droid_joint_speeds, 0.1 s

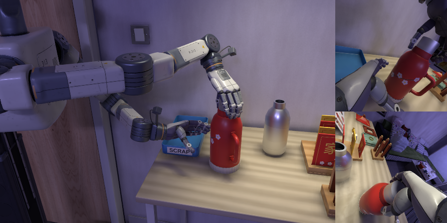R joints 89 -10 -87 38 51 -103 106, 690 -5 1007, 0 0 -100, 47 -88 0, 73, tips 15 3 124, 21 90 125, 4 91 125, -12 91 122, -28 95 107. L joints 33 16 -68 97 -37 -79 152, 605 8 888, 80 -44 -40, -51 -85 -10, 96, tips 15 26 114, 21 -120 115, 4 -120 116, -13 -121 112, -28 -117 93. Torso joints 702. Base. Camera 466 -886 1430, 2 90 -43, 100 -4 -5

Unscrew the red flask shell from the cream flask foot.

[0.00, 0.00, 0.00, -0.01, 0.00, 0.01, -0.01, 0.43, 0.001, 0.042, 0.002, 0.000, -0.051, 0.001, 0.000, -0.045, 0.000, 0.000, -0.054, 0.001, -0.002, -0.052, 0.005, 0.00, 0.00, 0.00, -0.01, 0.00, 0.00, 0.00, 0.00, 0.000, 0.000, 0.000, 0.000, 0.000, 0.000, 0.000, 0.000, 0.000, 0.000, 0.000, 0.000, 0.000, 0.000, 0.000, 0.000, 0.000, 0.000, 0.00]
